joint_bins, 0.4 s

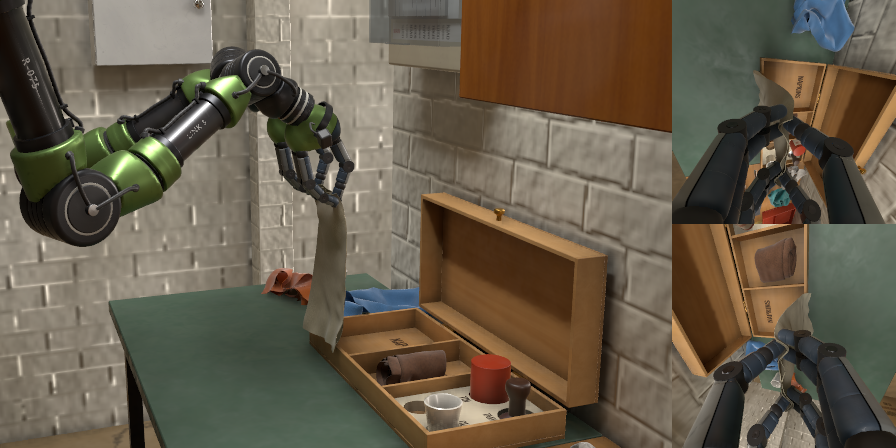R joints -24 10 112 -20 -68 -158, 590 -43 307, 29 3 -96, -96 0 -29, 0, tips 0 -7 146, 12 2 147, -12 3 148. L joints -24 10 113 -20 -68 -158, 590 49 307, 29 -3 -96, 96 0 29, 0, tips 0 6 146, 12 -5 147, -12 -5 147. Torso joints 772. Base. Camera 101 -1365 586, 34 91 -23, 94 -35 0

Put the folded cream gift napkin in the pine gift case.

132 135 110 131 138 129 0 128 128 128 128 128 128 128 128 128 133 134 111 133 137 127 0 128 128 128 128 128 128 128 128 128 128 128 128 128
